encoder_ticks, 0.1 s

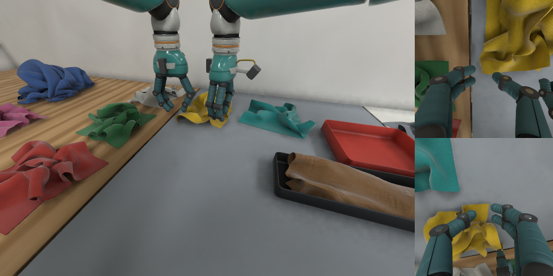R joints 84 20 -68 51 -103 85 77, 568 -40 48, -1 0 -100, -86 50 0, 26, tips 0 -22 145, 12 20 146, -12 21 147. L joints 90 24 -83 44 -87 78 -69, 600 93 52, 0 0 -100, -28 -96 0, 29, tips 0 24 145, 12 -23 147, -12 -23 146. Torso joints 481. Base. Head 0 38. Camera 195 0 248, 79 0 -62, 0 -100 0
3004,2275,1275,2627,880,3014,2920,26,0,-22,145,12,20,146,-12,21,147,3067,2324,1108,2550,1057,2930,1262,29,0,24,145,12,-23,147,-12,-23,146,481,0,0,2048,2049,2480

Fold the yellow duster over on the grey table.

3002,2270,1274,2615,878,3008,2916,26,0,-22,145,12,21,146,-12,21,147,3063,2320,1107,2544,1056,2926,1260,30,0,24,145,12,-23,147,-12,-23,146,481,0,0,2048,2048,2480
